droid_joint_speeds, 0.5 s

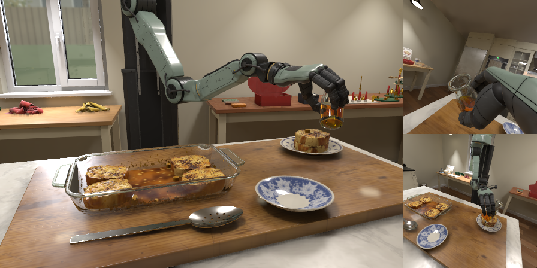R joints -47 30 84 -3 -40 21, 611 607 182, 30 57 -76, 72 38 57, 49, tips 20 19 149, 27 87 150, 5 89 150, -16 84 145. Torso joints 691. Camera 1440 262 331, -96 -1 -27, -1 100 -1

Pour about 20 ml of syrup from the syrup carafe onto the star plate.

[-0.06, -0.08, -0.15, -0.30, 0.45, -0.30, 0.70, 0.000, 0.000, 0.000, 0.000, 0.000, 0.000, 0.000, 0.000, 0.000, 0.000, 0.000, 0.000, 0.000]
